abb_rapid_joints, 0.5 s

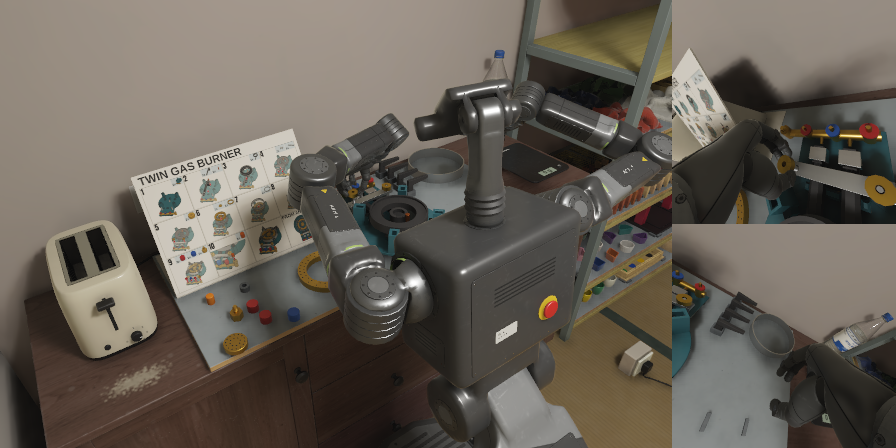R joints 149 90 -117 125 75 -84 48, 421 -410 169, 1 0 -100, 97 -25 1, 33, tips 15 23 124, 24 71 126, 7 71 125, -10 40 66, -21 40 59. L joints 109 -8 -96 65 67 -101 110, 573 -73 104, 0 0 -100, -77 -64 0, 19, tips 15 -30 124, 23 -63 124, 6 -65 125, -10 -43 56, -22 -42 51. Torso joints 185. Base. Camera -426 557 847, 71 -40 -59, -53 -85 -5
T_ROB_R: MoveAbsJ [149.4,90.2,-117.4,124.7,74.9,-84.0,47.9], vmax, fine, tool0;
T_ROB_R: g_MoveTo 33.2;
T_ROB_R: Set_thumb [14.7,22.6,124.2];
T_ROB_R: Set_index [24.2,71.1,125.6];
T_ROB_R: Set_middle [6.5,70.6,125.3];
T_ROB_R: Set_ring [-10.0,40.5,65.8];
T_ROB_R: Set_little [-21.2,39.6,59.0];
T_ROB_L: MoveAbsJ [109.0,-8.1,-96.1,65.3,67.5,-101.0,110.1], vmax, fine, tool0;
T_ROB_L: g_MoveTo 18.9;
T_ROB_L: Set_thumb [14.7,-30.0,123.6];
T_ROB_L: Set_index [23.1,-62.8,124.5];
T_ROB_L: Set_middle [5.6,-65.0,124.9];
T_ROB_L: Set_ring [-9.9,-43.1,55.6];
T_ROB_L: Set_little [-21.7,-41.6,50.9];
Set_torso [185.4];
Set_base [0.0,0.0,0.0];

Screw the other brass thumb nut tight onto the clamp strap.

T_ROB_R: g_MoveTo 33.0;
T_ROB_R: Set_thumb [14.1,22.5,124.0];
T_ROB_R: Set_middle [6.9,71.1,125.3];
T_ROB_R: Set_ring [-10.0,40.6,65.4];
T_ROB_R: Set_little [-21.7,39.5,58.4];
T_ROB_L: MoveAbsJ [107.1,-8.1,-97.0,65.8,66.2,-100.1,111.3], vmax, fine, tool0;
T_ROB_L: g_MoveTo 3.9;
T_ROB_L: Set_thumb [15.3,-42.6,119.8];
T_ROB_L: Set_index [22.4,-57.8,122.9];
T_ROB_L: Set_middle [5.5,-58.0,122.0];
T_ROB_L: Set_ring [-10.0,-42.5,55.8];
T_ROB_L: Set_little [-21.0,-40.8,51.6];
